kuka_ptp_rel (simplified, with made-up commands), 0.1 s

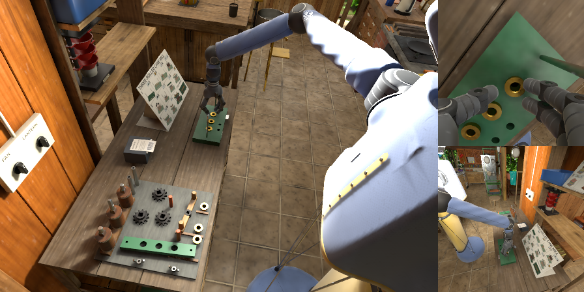R joints 93 58 -126 77 -60 9 -115, 748 -655 71, -4 0 -100, -69 -72 3, 35, tips 0 -30 176, 15 27 177, -15 28 178. Torso joints 903. Base. Camera 396 560 1116, 16 -67 -73, -95 -31 7

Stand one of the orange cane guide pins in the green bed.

PTP_REL {A1 -0.03, A2 -1.19, A3 0.64, A4 0.30, A5 -0.62, A6 -0.34, A7 1.43}
GRIP(35.3)
